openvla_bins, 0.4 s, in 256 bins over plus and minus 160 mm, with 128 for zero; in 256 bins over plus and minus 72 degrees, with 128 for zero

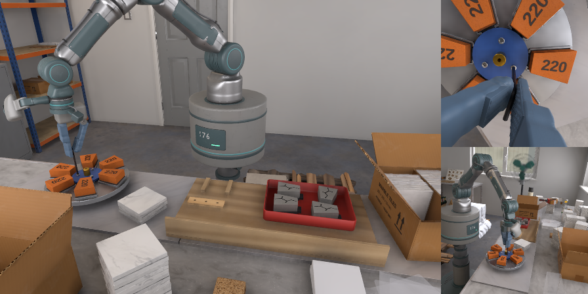R -464 15 959, -2 91 41, -78 25 -57, 4. Base. Camera 1353, -1 -91 -42

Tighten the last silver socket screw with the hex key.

129 128 129 128 162 143 0 128 128 128
